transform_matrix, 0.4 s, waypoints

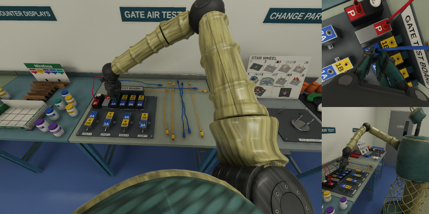R 819 -94 98, 28 9 -95, 30 -95 0, 15. Base. Head -30 46. Camera 119 -41 670, 60 -35 -72, -50 -87 0
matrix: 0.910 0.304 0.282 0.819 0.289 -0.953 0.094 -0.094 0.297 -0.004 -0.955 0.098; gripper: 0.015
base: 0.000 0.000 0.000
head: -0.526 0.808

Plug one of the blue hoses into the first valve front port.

matrix: 0.912 0.304 0.276 0.819 0.288 -0.953 0.096 -0.093 0.292 -0.008 -0.956 0.086; gripper: 0.000
head: -0.523 0.807
